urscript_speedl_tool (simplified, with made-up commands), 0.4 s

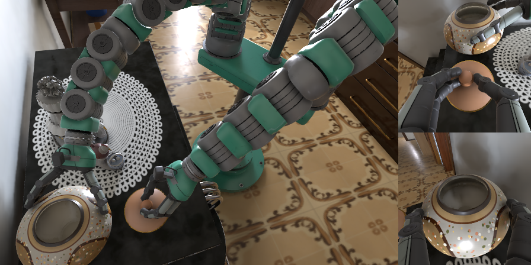R -245 582 181, -6 53 -85, -100 0 7, 126, tips 0 -83 141, 12 82 142, -12 87 139. L -59 574 188, -64 70 -31, -31 14 94, 19, tips 0 23 146, 12 -14 146, -12 -12 148. Camera 717, 9 81 58, 99 -11 0

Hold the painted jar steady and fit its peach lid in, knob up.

right: speedl(in_tool([0.000, 0.000, 0.000, 0.00, 0.00, 0.00]), a=5)
right: rq_move(0)
right: set_thumb([0.000, -0.005, -0.005])
right: set_index([0.000, 0.007, -0.007])
right: set_middle([0.000, -0.010, 0.005])
left: speedl(in_tool([0.206, -0.022, -0.078, 0.00, 0.00, 0.00]), a=5)
left: rq_move(248)
left: set_thumb([0.000, 0.000, 0.000])
left: set_index([0.000, 0.000, 0.000])
left: set_middle([0.000, 0.000, 0.000])
